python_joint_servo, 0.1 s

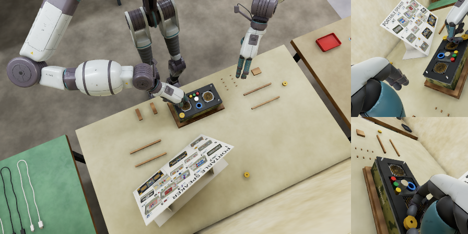R joints 45 58 -70 130 35 -52 31, 458 -96 73, 4 3 -100, 71 70 6, 7, tips 18 38 133, 31 76 136, 9 55 90. L joints 14 66 -18 138 56 -66 17, 446 243 192, 1 1 -100, -81 58 0, 119, tips 21 14 152, 29 -129 154, 6 -130 155. Torso joints 568. Base. Camera 861 -262 1185, -29 12 -95, 41 91 -1
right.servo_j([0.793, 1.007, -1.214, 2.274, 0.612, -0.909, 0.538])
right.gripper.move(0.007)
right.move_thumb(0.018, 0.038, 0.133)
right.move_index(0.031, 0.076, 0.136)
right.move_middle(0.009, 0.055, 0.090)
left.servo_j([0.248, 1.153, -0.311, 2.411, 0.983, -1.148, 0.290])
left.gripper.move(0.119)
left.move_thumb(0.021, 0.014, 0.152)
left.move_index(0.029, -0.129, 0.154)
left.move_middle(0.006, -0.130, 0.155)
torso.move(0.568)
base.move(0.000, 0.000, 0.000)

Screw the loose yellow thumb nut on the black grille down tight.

right.servo_j([0.792, 1.006, -1.214, 2.276, 0.608, -0.910, 0.540])
right.gripper.move(0.000)
right.move_thumb(0.025, 0.042, 0.131)
right.move_index(0.027, 0.072, 0.134)
left.servo_j([0.247, 1.155, -0.309, 2.411, 0.984, -1.147, 0.290])
left.move_thumb(0.021, 0.015, 0.152)
left.move_index(0.029, -0.130, 0.154)
left.move_middle(0.006, -0.131, 0.154)
